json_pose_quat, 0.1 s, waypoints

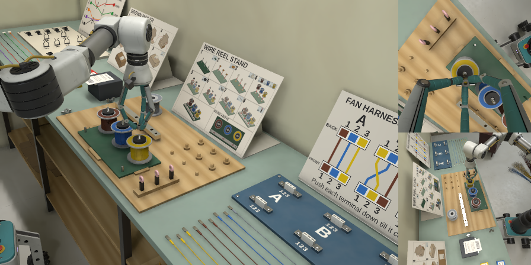R 588 -265 139, 0 -1 -100, -46 89 -1, 12, tips 0 -10 199, 12 7 199, -11 7 200. Base. Camera 295 -1312 747, 37 78 -50, 91 -40 5
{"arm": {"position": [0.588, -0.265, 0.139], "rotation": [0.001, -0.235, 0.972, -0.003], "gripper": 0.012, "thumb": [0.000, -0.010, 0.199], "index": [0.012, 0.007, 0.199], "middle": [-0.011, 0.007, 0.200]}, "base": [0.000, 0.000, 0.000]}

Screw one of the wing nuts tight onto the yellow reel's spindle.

{"arm": {"position": [0.588, -0.271, 0.129], "gripper": 0.000, "thumb": [0.000, 0.000, 0.196], "index": [-0.002, -0.001, 0.194], "middle": [0.003, -0.001, 0.194]}, "base": [0.000, 0.000, -0.001]}
